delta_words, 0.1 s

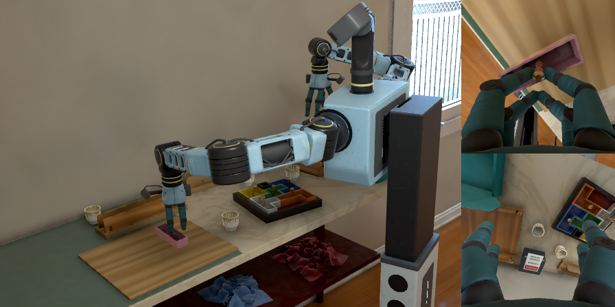R 291 572 1989, 0 100 0, -57 0 -83, 112, tips 19 -66 131, 19 66 131, -19 66 131, -19 -66 131. L -199 750 1474, 0 100 0, -16 0 99, 8, tips 19 13 130, 19 -12 131, -19 -5 130, -19 5 130. Base. Camera 872, -2 34 94, 100 6 0

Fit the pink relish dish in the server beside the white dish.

R right 0 L up 14 away 1 tipaway 0 close 8t500480491i500530482m500527482r500473482 B500500500
